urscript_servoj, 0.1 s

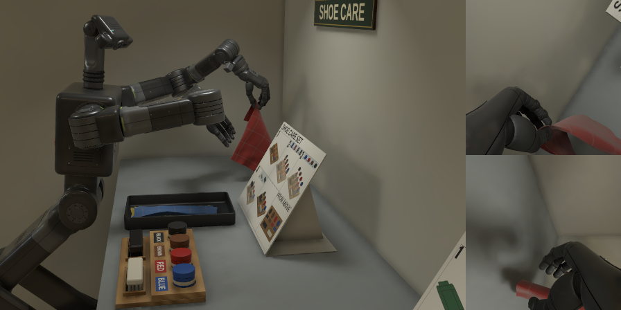R joints 105 1 -93 98 58 -62 11, 462 170 148, 58 -15 -80, 12 99 -10, 46, tips 15 17 124, 21 77 125, 4 78 125, -13 78 122, -28 80 110. L joints 103 38 -68 92 66 -91 30, 579 189 278, 7 19 -98, -96 27 -2, 0, tips 15 -40 124, 21 -55 125, 4 -55 125, -13 -50 122, -27 -52 109. Torso joints 236. Base. Camera 244 -1722 602, 12 96 -25, 99 -13 0
servoj([1.8267, 0.0183, -1.6274, 1.7099, 1.0068, -1.0841, 0.1963]) # right
rq_move(133) # right
set_thumb([0.015, 0.017, 0.124]) # right
set_index([0.021, 0.077, 0.125]) # right
set_middle([0.004, 0.078, 0.125]) # right
set_ring([-0.013, 0.078, 0.122]) # right
set_little([-0.028, 0.080, 0.110]) # right
servoj([1.8018, 0.6617, -1.1942, 1.6113, 1.1506, -1.5924, 0.5176]) # left
rq_move(254) # left
set_thumb([0.015, -0.040, 0.124]) # left
set_index([0.021, -0.055, 0.125]) # left
set_middle([0.004, -0.055, 0.125]) # left
set_ring([-0.013, -0.050, 0.122]) # left
set_little([-0.027, -0.052, 0.109]) # left
set_torso([0.236])
set_base([0.000, 0.000, 0.0000])

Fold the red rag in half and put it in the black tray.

servoj([1.8041, 0.0647, -1.6380, 1.7282, 0.9772, -1.0022, 0.1210]) # right
set_thumb([0.015, 0.016, 0.124]) # right
rq_move(255) # left
set_thumb([0.015, -0.039, 0.124]) # left
set_index([0.021, -0.054, 0.125]) # left
set_ring([-0.013, -0.051, 0.122]) # left
set_base([0.000, 0.000, -0.0002])
